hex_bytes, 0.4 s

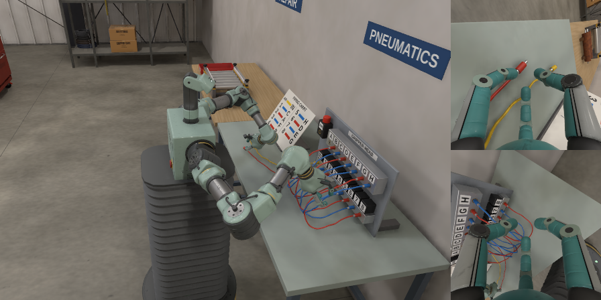R 390 785 972, 60 79 14, -77 61 -18, 32, tips 0 -24 146, 21 12 147, -20 12 147. L 185 1054 1788, -38 64 67, -31 -77 56, 31, tips 0 24 147, 20 -12 147, -21 -12 147. Base. Camera 1112, 2 52 85, 100 -4 0

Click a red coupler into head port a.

800800800800800800C798008008008008008008008008008097F89CB7F98197ECC71800800800800800800800800800800800800
